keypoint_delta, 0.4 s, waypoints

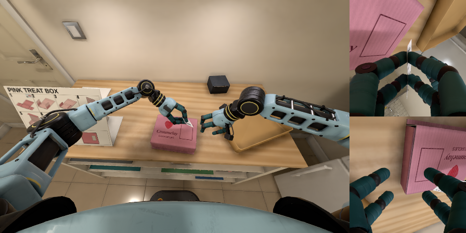R 150 475 276, -35 93 12, -94 -35 1, 43, tips 19 -31 130, 19 29 130, -19 29 130, -19 -29 130. L 43 478 324, 75 62 -25, 65 -59 48, 0, tips 18 5 130, 19 -5 130, -19 -5 131, -19 5 131. Base. Head 0 54. Camera 617, 0 81 58, 100 0 0

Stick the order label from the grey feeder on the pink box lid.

R509558509460495487462467498t500498500i500504500m500504501r500496500 L518514479484526515473535533t500479487i500532476m500534473r500466473 B500500500
